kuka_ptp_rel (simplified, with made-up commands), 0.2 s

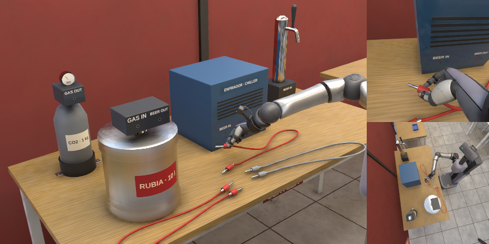R joints 103 18 72 90 60 53 -42, 595 108 71, 21 65 -73, 83 -51 -23, 3, tips 12 30 104, 13 53 105, 5 38 53, -8 36 47. Torso joints 592. Base. Camera -394 983 749, 75 -52 -41, -58 -81 -4

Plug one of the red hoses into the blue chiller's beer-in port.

PTP_REL {A1 0.23, A2 -0.65, A3 0.29, A4 0.24, A5 0.72, A6 6.67, A7 10.20}
GRIP(0.0)
